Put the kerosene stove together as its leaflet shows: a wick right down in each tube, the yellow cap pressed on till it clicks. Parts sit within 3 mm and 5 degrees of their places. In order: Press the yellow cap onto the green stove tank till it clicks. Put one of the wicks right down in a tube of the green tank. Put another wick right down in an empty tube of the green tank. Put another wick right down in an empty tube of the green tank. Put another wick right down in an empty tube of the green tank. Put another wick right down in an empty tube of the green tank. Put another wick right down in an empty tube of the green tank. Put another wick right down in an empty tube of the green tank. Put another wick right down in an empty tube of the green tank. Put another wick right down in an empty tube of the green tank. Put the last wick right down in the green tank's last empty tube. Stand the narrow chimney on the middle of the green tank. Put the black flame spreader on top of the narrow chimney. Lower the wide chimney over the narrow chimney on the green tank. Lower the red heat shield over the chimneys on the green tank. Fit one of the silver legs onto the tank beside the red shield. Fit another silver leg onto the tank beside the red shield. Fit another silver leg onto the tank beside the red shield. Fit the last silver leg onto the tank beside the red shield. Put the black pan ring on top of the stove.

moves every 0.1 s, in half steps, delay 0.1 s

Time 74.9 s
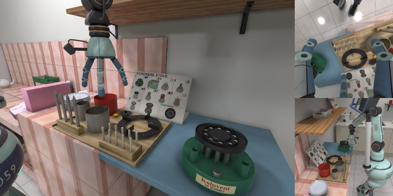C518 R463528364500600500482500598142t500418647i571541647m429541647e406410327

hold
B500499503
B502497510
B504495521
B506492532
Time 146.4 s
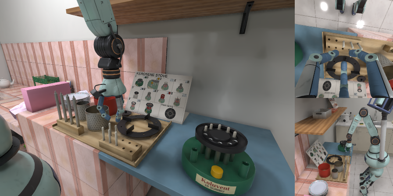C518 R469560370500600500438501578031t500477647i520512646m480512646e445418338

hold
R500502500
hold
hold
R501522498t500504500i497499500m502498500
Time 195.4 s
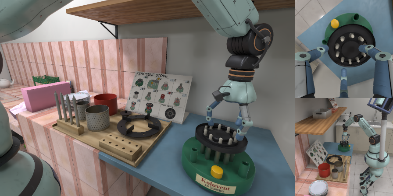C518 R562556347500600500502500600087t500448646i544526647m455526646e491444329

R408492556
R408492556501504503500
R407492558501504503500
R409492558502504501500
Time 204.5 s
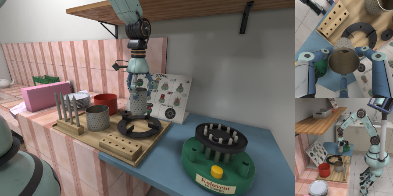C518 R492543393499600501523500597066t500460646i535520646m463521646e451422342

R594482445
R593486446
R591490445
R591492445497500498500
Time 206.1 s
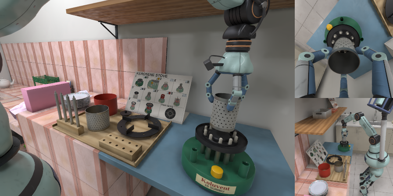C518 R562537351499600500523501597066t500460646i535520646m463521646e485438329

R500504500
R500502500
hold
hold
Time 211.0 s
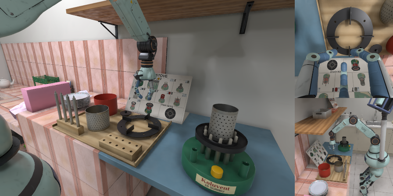C518 R497556423500600499450501587040t500472647i524514647m476514647e459442364

R430534581503476499500
R430534581502478501500
R433534580502480501500
R434534579500480500500
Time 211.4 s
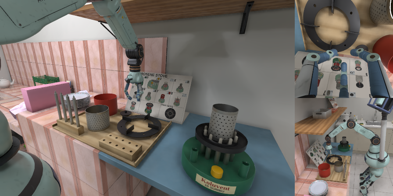C518 R482564441500600499435500576040t500472647i524514647m476514647e453452375

R434532574500482500500
R445530562503486499500
R462526547503490499500
R480528523
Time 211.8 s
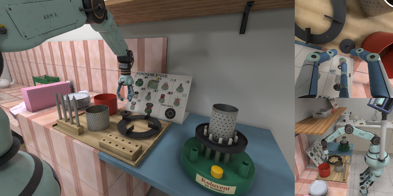C518 R468571457500600499425501567040t500472647i524514647m476514647e446466384

R494530508
R501520503
R501510498
hold
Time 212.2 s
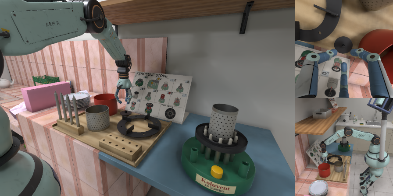C518 R465577460500600499424500565040t500472647i524514647m476514647e445472387

R500500500
hold
hold
hold
R502522501t500512500i490494500m510494500
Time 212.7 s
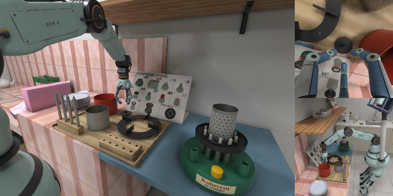C518 R465577460500600500424500565040t500472647i524514647m476514647e445472387

R502548501
R502564501t500513500i489494500m511494500
R502566501t500502499i497499499m503498499
R502550501t500506497i493496496m507496496
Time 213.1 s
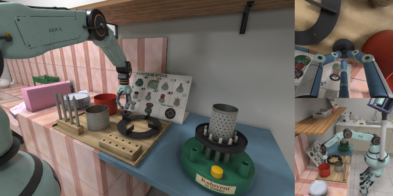C518 R466588460500600499424500565015t500485647i514508647m486508647e446478388

R500530500t500502499i498499499m502499499
Rt500506498i493496497m507496497
R500504500t500509497i489493495m511494495
Rt500511495i487492493m514492492
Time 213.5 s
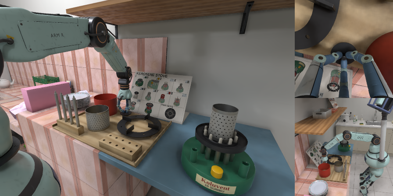C518 R466594460500600500424500565009t500487646i511507645m489507645e446483390

Rt500511495
hold
hold
Ri487493493
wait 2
R500488500
R501470498
R509448489
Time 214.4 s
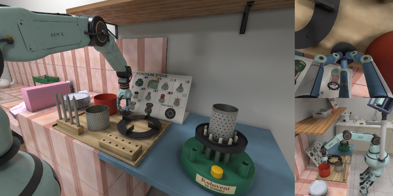C518 R466592460500600500424500565009t500488646i511507645m489506645e446483389

R520436477
R539438459
R555450443
R563456434
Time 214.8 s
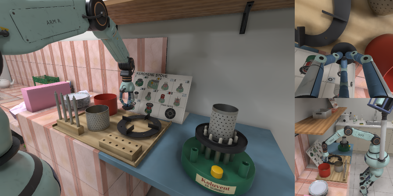C518 R472579454500600500424500565009t500488646i511507645m489506645e449470385

R567460427
R567462427
R567462427
R569462428
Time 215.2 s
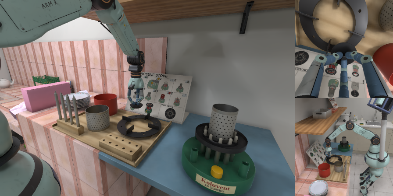C518 R487570438500600500424500565009t500488646i511507645m489506645e456456376

R568462430
R568460430
R565460430
R559462436
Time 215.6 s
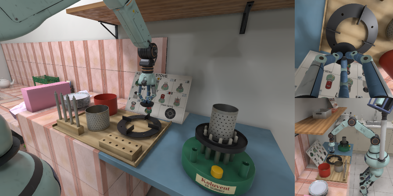C518 R502561422500600500424500565009t500488646i511507645m489506645e462447366

R551464445
R540466457
R535470461
R542468451
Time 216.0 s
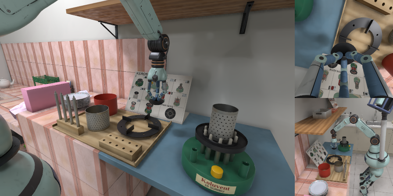C518 R513553411500600500424500565009t500488646i511507645m489506645e466441358

R552466436
R560464424
R563468419
R563468422
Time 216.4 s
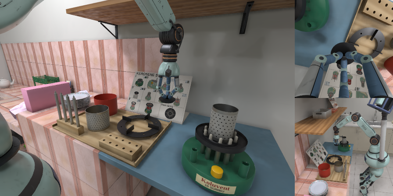C518 R525546396500600500424500565009t500488646i511507645m489506645e469436350

R562468424
R563466422
R563466422
R562468421
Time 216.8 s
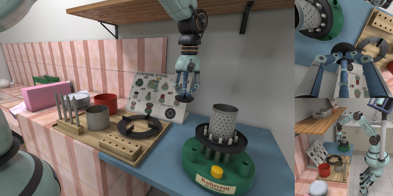C518 R539539379500600500424499565009t500488646i511507645m489506645e473433341

R562468421
R562468424
R561470425
R554474433
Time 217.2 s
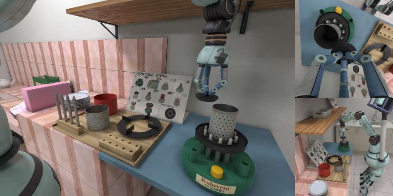C518 R553532362499600500424499565009t500488646i511507645m489506645e478433333

R544478445
R528490465
R514500483
R506504494
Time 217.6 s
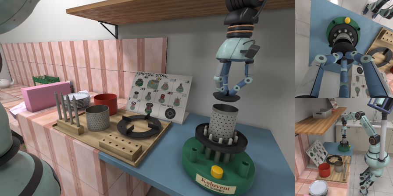C518 R561528351499600500424499565009t500488646i511507645m489506645e483435328

R501504498
hold
R499502502i486494493
hold
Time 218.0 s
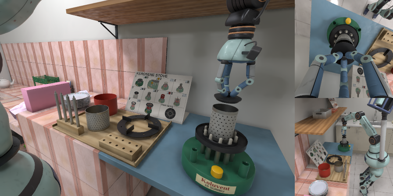C518 R562529351500600500424500565009t500488646i511507645m489506645e483435328

R500500500
hold
hold
R500510500
R498522499
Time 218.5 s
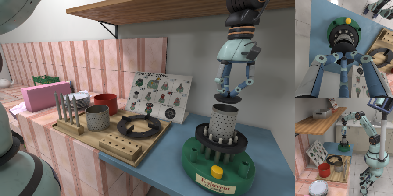C518 R562529351500600500424500565009t500488646i510507646m489506645e483435328

R499530497
R501530498
R500524500
R499516502
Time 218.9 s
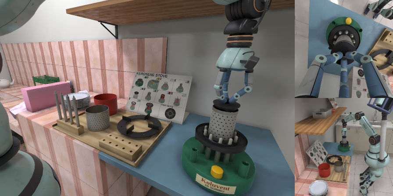C518 R562535351500600500424500565009t500488646i510507646m489506645e485437328

R500510500
hold
R500502500i487493492m514493493
hold
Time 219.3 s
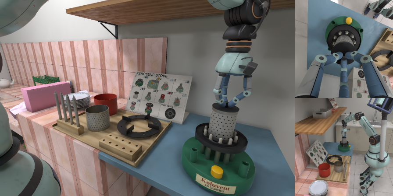C518 R561537351500600500424500565009t500488646i510507646m489507646e485438329

hold
Rt500505497i493496496m507496496
R500498500t500501500i500500501m500500499
R500486500t500498500i502501500m498501500
R497472501t500496500i503502500m497502500
R489470505t500489500i509505500m491505500
R478476512t500477500i520511500m480511500
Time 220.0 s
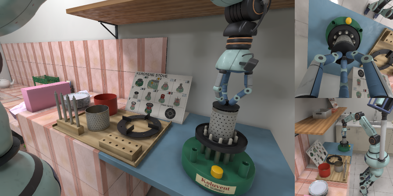C518 R561534351500600500424500565014t500486646i512508646m487508646e484436328

R453484524t500471501i528515501m472516501
R432490534t500464500i533518500m468519500
R416494543t500463500i534519500m466519500
R409496548t500470499i526515499m475514499
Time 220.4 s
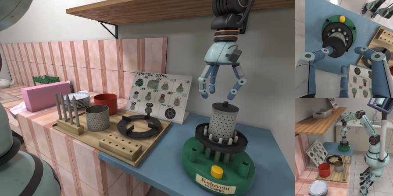C518 R552530356500600500424500565076t500453647i539523647m460523647e477430329

R404500552t500484499
R407504551
R408506552
R408510552m499501500
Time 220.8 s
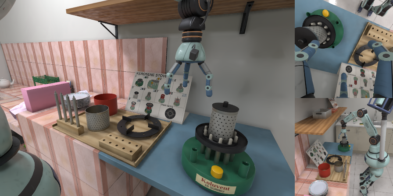C518 R531530367501600500424501565133t500425647i564537647m436537646e464423332

R407514554
R409518555
R409522555
R412526554
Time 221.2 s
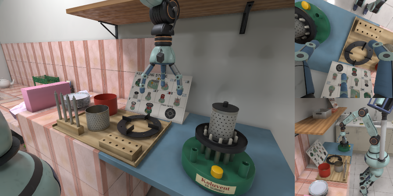C518 R510533378501600500424501565135t500424646i565538647m435538646e455419334

R412528554
R412530554
R413530553
R413528553
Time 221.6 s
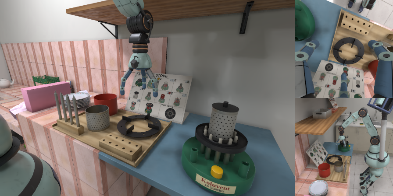C518 R490539390501600499424501565135t500424646i565538647m435538646e449419339

R410528553
R411528551
R409526550
R409524550
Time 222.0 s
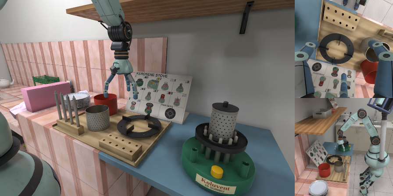C518 R471546402501600499424501565135t500424646i565538647m435538646e443421346

R408524549
R408526549
R409524548
R414522544
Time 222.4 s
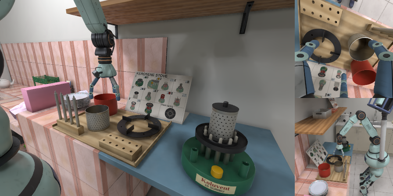C518 R450551413501600499424501565135t500424646i565538647m435538646e437425354

R432520534
R452522526
R474526514
R492528504
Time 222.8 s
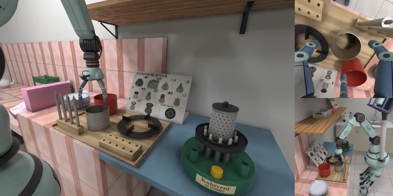C518 R434556420501600499424501565135t500424646i565538647m435538646e431429361

R502518501502500501500
R501510498
hold
R500502500
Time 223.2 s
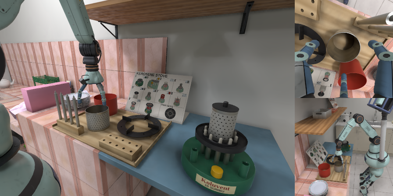C518 R433561421500600500424500565135t500424646i565538647m435538646e431432364

hold
hold
hold
R502520501
R502542504
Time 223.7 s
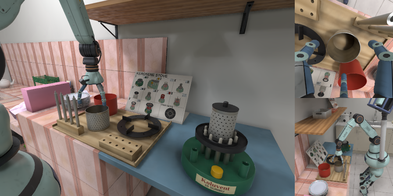C518 R433561421500600500424500565135t500424646i565538646m435538646e431432364

R501564506
R502574504
R502568501
R500550500
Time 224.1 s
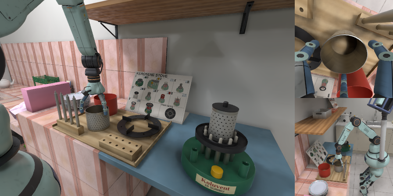C518 R434576421500600499424500565135t500424646i565538646m435538646e431439371

R500530500
R500514500
hold
hold
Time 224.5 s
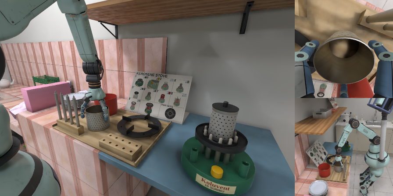C518 R434581422500600500424500565135t500424646i565538646m435538646e432444375

hold
Rt500506500i495497500m505497500
hold
Rm505497500
Rt500502500i496497500m505497500
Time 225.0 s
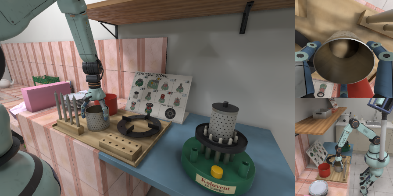C518 R434581421500600500424500565123t500430646i560535647m440535646e432444375

Ri496497500m505497500
Rt500502500i496497500m505497500
Rt500503500i500501500m505497500
Rt500504500i501501500m501500500
Rt500504501i492496501m507496501
Rt500512502i480488501m517490501
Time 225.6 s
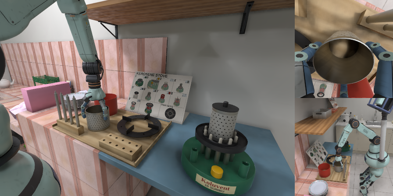C518 R434581421500600500424500565117t500433646i559534646m444533646e432444375

Rt500520501i470483499m528483499
Rt500522501i469482498m530483498
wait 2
R500486500t500521500
R503468499m529484498
R514450490
